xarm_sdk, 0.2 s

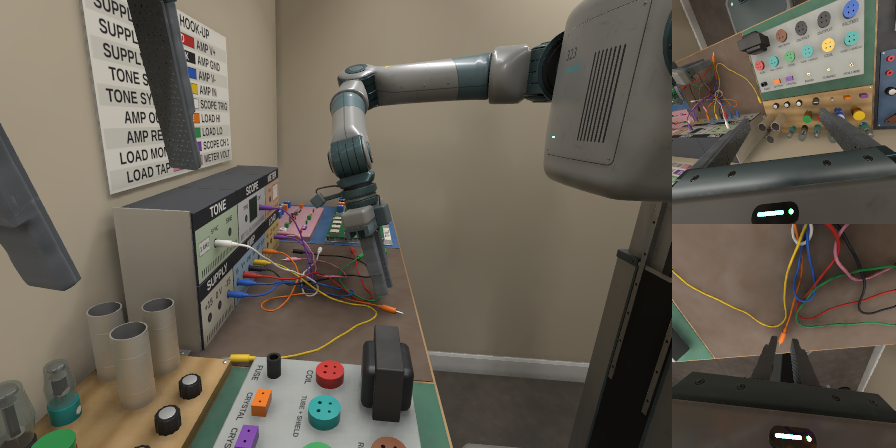R 410 -50 54, -30 9 -95, -29 -96 0, 25. L 616 385 314, 3 -33 -94, 9 94 -33, 128. Base. Camera 463 610 367, 6 -96 -28, -100 -8 3
right.set_servo_cartesian([410.1, -49.6, 54.2, 179.8, 18.0, -17.2])
right.set_gripper_position(169)
left.set_servo_cartesian([616.5, 384.7, 313.7, -160.9, 3.0, 175.8])
left.set_gripper_position(850)
base.move(0.0, 0.0, 0.0)

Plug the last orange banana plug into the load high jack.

right.set_servo_cartesian([404.2, -46.7, 27.5, 180.1, 17.6, -12.6])
left.set_servo_cartesian([616.2, 384.4, 313.9, -160.9, 3.0, 175.8])
base.move(-0.1, 0.0, 0.0)
